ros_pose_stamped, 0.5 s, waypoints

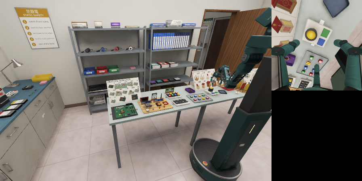R 506 -133 170, 0 0 -100, -100 -3 0, 109, tips 0 -63 153, 55 31 153, -54 31 153. Base. Camera -782 1083 810, 88 -9 -46, -11 -99 -2
pose: {position: {x: 0.5062, y: -0.1333, z: 0.1697}, orientation: {x: 0.717, y: -0.698, z: -0.002, w: 0.000}}
gripper: {position: 0.1088}
thumb: {thumb_x: 0.0000, thumb_y: -0.0628, thumb_z: 0.1528}
index: {index_x: 0.0545, index_y: 0.0315, index_z: 0.1530}
middle: {middle_x: -0.0541, middle_y: 0.0312, middle_z: 0.1528}
base: {forward: 0.0000, left: 0.0000, turn_left: 0.000}

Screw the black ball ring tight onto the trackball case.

finished: true
